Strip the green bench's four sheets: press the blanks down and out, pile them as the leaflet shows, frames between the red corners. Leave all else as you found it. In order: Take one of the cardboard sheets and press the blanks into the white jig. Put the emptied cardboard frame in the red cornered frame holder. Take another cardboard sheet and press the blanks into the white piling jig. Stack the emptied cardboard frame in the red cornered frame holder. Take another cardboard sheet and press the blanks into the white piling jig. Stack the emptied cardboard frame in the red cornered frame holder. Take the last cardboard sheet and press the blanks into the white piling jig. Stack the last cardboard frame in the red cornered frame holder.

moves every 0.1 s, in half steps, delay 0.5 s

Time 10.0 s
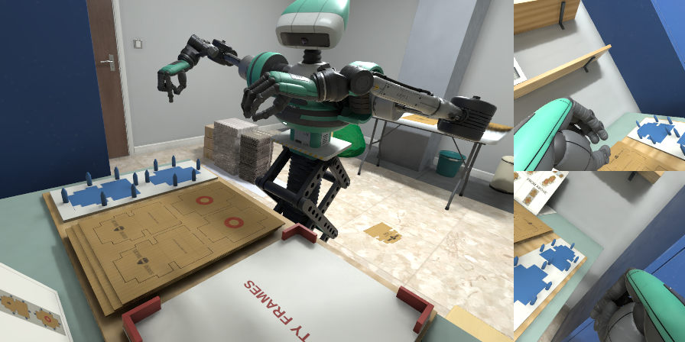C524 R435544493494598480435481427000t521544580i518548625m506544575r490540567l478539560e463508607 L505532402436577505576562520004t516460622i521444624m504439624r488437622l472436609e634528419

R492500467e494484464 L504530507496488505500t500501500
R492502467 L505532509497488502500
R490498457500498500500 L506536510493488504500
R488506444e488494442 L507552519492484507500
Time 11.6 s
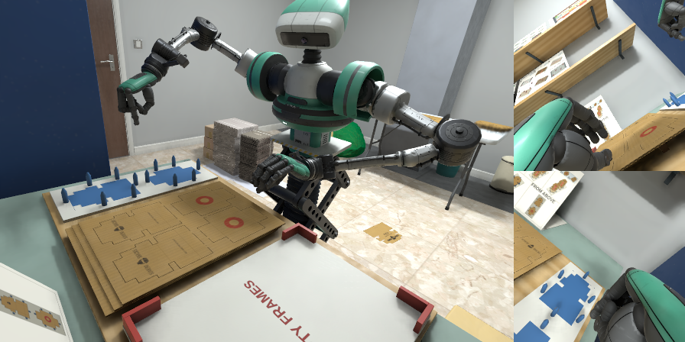C524 R423550441497598483438485423000t521544580i518548625m506544575r490540567l478539560e452492551 L511579413429552452542585531015t515468625i521439626m504438625r488438622l472436609e635549424

hold
hold
hold
hold
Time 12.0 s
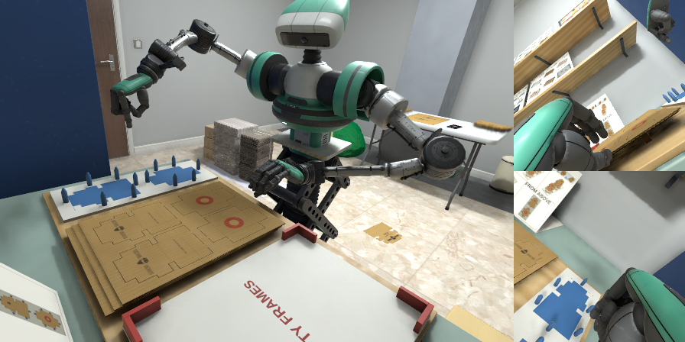C524 R422550437495598483437483425000t521544580i518548625m506544575r490540567l478539560e452494547 L511583416431550447539587531015t515468625i521439626m504438625r488438622l472436609e633556426

R498498501 L501498502
hold
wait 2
L500502500
L499506498
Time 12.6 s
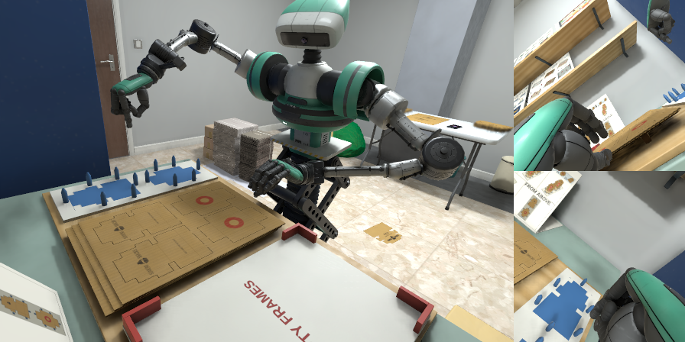C524 R422550437494598482437483425000t521544580i518548625m506544575r490540567l478539560e451494547 L510583417431550447539587531015t515468625i521439626m504438625r488438622l472436609e632557426

L497510499
L497510499
L497510499
L499512498
L499512498
L497510499
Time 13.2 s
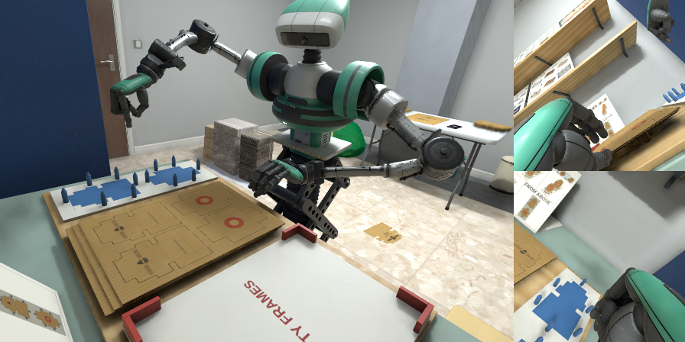C524 R422550437494598482437483425000t521544580i518548625m506544575r490540567l478539560e451494547 L510584417431550447539587531015t515468625i521439626m504438625r488438622l472436609e632557427

L497510499
L499510498
L499512498
L499512498
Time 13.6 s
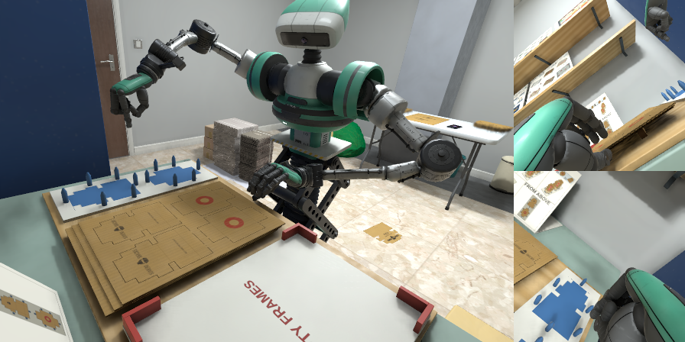C524 R422550437494598482437483425000t521544580i518548625m506544575r490540567l478539560e451494547 L510586416431550447539587531015t515468625i521439626m504438625r488438622l472436609e632559427

L500496500t500503501
Lt500506501
hold
Lt500502500
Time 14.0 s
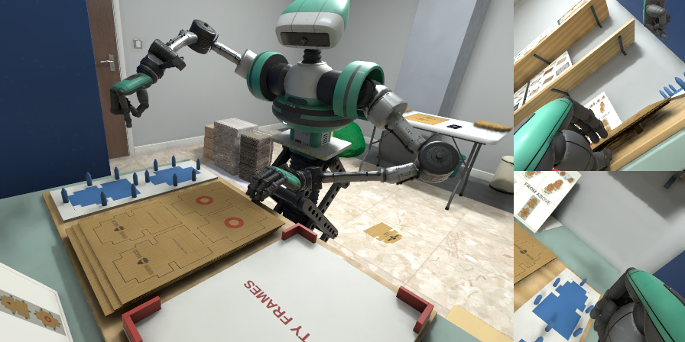C524 R422550437494598482437483425000t521544580i518548625m506544575r490540567l478539560e451494547 L509588416431549447539587531014t515467624i521439626m504438625r488438622l472436609e631560427

hold
hold
L496496500502502499500t500502501
L489494497
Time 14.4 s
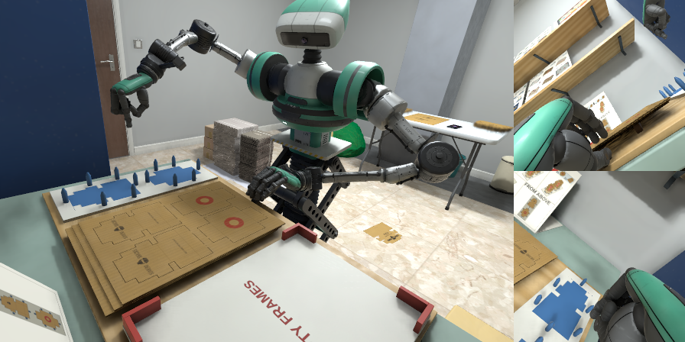C524 R422550437494598482437483425000t521544580i518548625m506544575r490540567l478539560e451494547 L509588416431550447539587531014t515467624i521439626m504438625r488438622l472436609e631560427

L486494492
L483498487
L484498484t500499500
L486498488t500499499
L491498493
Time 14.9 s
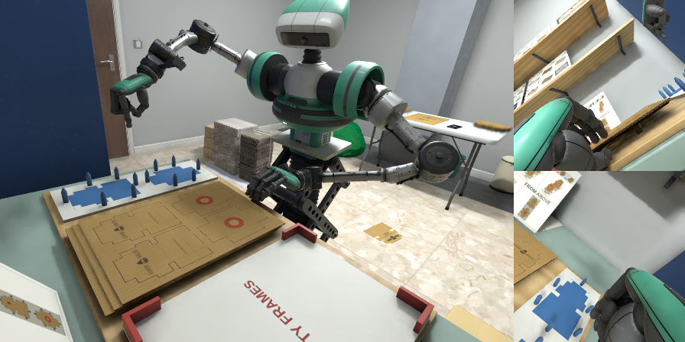C524 R422550437494598482437483425000t521544580i518548625m506544575r490540567l478539560e451494547 L508588416431550448540586531016t515469625i521439626m504438625r488438622l472436609e631560427

hold
hold
hold
hold
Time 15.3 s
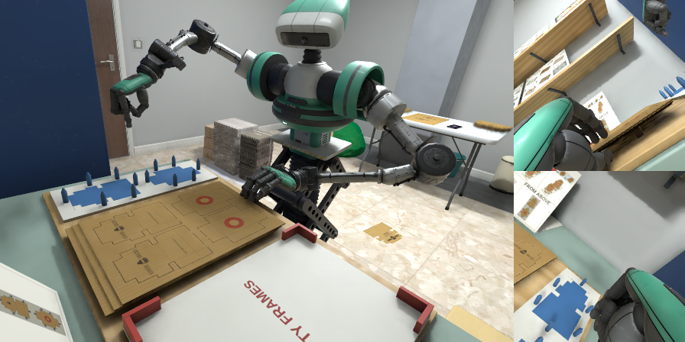C524 R422550437494598482437483425000t521544580i518548625m506544575r490540567l478539560e451494547 L505587413431550448540586531016t515469625i521439626m504438625r488438622l472436609e629561427

L502500499
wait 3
L500498500t500496500i500505500m500505500r500505500l500505500
L500496500
Li500506500m500505500r500506500l500506500
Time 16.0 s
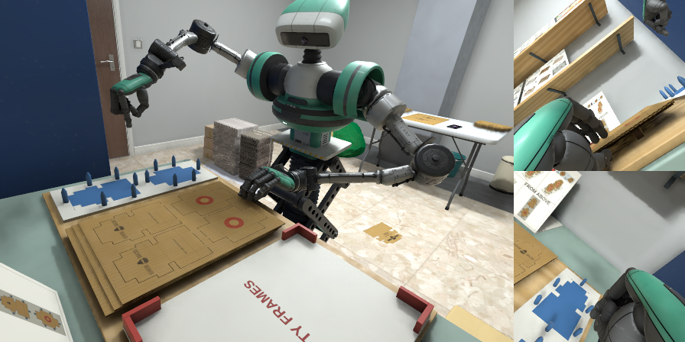C524 R422550437494598482437483425000t521544580i518548625m506544575r490540567l478539560e451494547 L504587413431550448540586531015t515468624i521439626m504438625r488438622l472436609e628562427

L504498502t500496500i500506500m500505500r500506500l500506500
L507498508i500506500m500505500r500506500l500506500
L511500510t500501500i500503499m500505499
L513500513t500496498i500503498m500500499r500505500l501505500
L513500513t501490497i499504498m500500499
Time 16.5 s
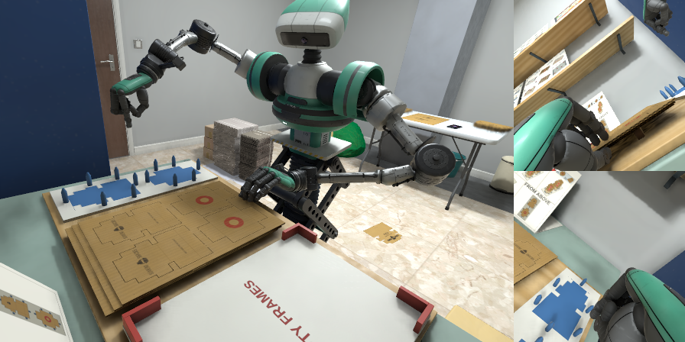C524 R422550437494598482437483425000t521544580i518548625m506544575r490540567l478539560e451494547 L504587413431550448540586531008t515465624i521443626m504442625r488442622l472440609e628562427

L510500508t501485495i500503498m500501499
Li500502498r500502499
Lt501487496i500502498
Lt501488496i500502498
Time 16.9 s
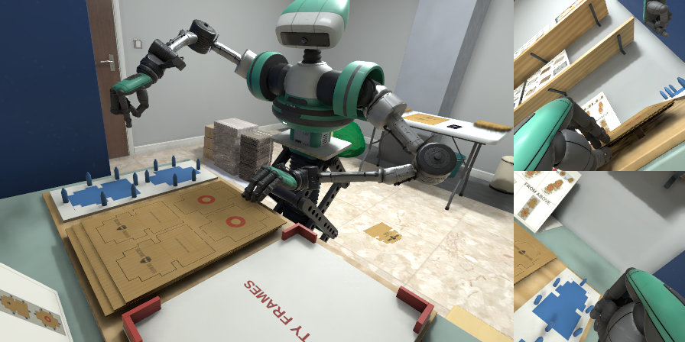C524 R422550437494598482437483425000t521544580i518548625m506544575r490540567l478539560e451494547 L506587414431550448540586531003t515466625i521449626m504448625r487449622l472447610e630561427

Lt501491498i500502499
Lt500497499i500501500r500501500
Lt500501500i500499500m500499500r500499500l500499500
Li500498500m500498500r500498500l500498500
Lt500501499i500498500m500497500r500497500l500497500
Lt500502499i500493501m500497500r500497500l500497500
Lt500505500i500491501m500493501r500493500l500495500
Li500488500r501493499l500492500
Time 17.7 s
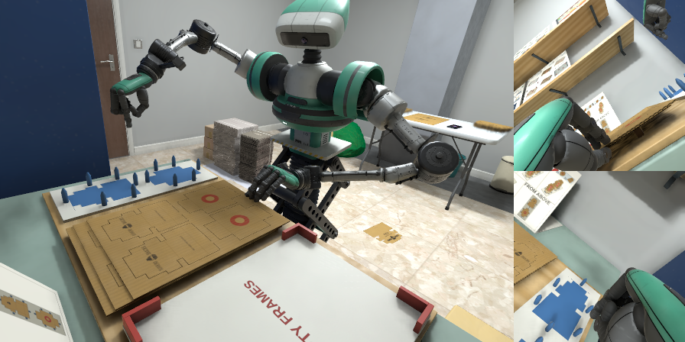C524 R422550437494598482437483425000t521544580i518548625m506544575r490540567l478539560e451494547 L508587415431550448540587531003t515466625i521449626m504448624r487450622l473450609e630560427

Lt500501501i500491498m500495501r501492499l500494500
Lt500498500i500493498r500495500l500494500
Lt500496500i500497500l500495500
L496500498i500500501
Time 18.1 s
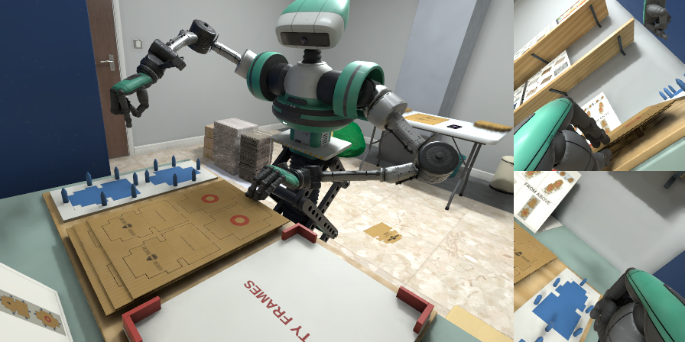C524 R422550437494598482437483425000t521544580i518548625m506544575r490540567l478539560e451494547 L508587415431550448540586531009t515470624i521447626m504443624r487446622l473446609e630560427

L492502495i500501500
L490500492
L490500492
hold
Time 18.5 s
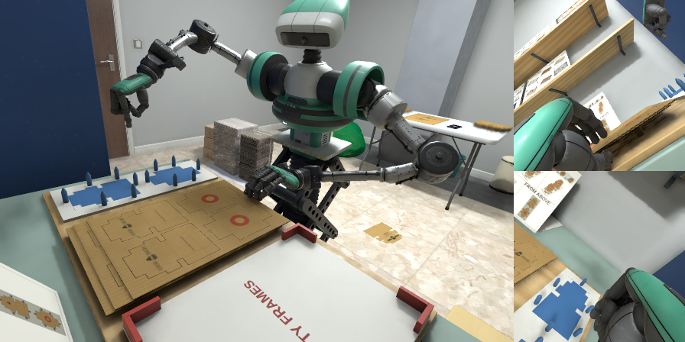C524 R422550437494598482437483425000t521544580i518548625m506544575r490540567l478539560e451494547 L508587415431550448540586531017t515470624i521437625m504438625r487438622l473437609e630560427

hold
L500498500
hold
Lt500497500i500503500m500503500r500503500l500503500
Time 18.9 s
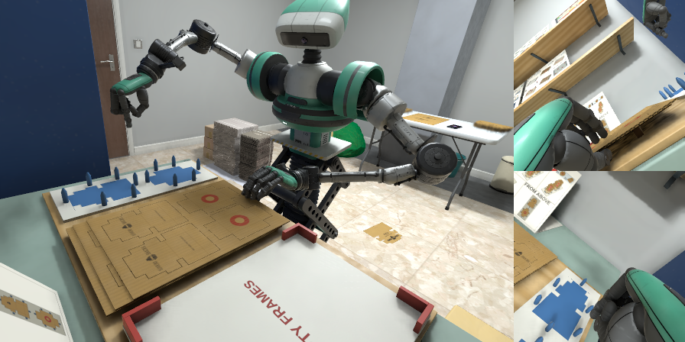C524 R422550437494598482437483425000t521544580i518548625m506544575r490540567l478539560e451494547 L506587414431550448540586531015t515468625i521438625m504438625r487438622l473435609e629561427

L499498498t500494500i500505500m500505500r500505500l500505500
L498496497i500505500m500505500r500506500l500505500
Lt500494500i500505500m500505500r500506500l500506500
Lt500498500i500505500m500506500r500506500l500506500
L500498500i500503499m500501499r500505500l500506500
Lt501489496i500504498m500502498
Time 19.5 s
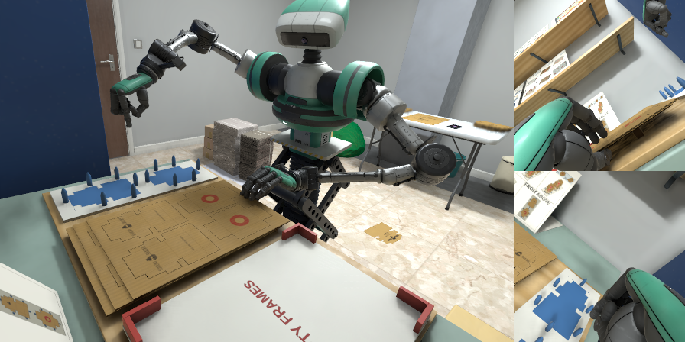C524 R422550437494598482437483425000t521544580i518548625m506544575r490540567l478539560e451494547 L505587414431550448540586531014t515467625i521439625m504439625r487439622l473436609e629561427

L501496502495500503500t502479492i500507497m500503498r501503499
L501496502490500506500t503474489i499510496m501506497r501505498
L502496503486502508500t502477490i499511495
L502494503482502513500
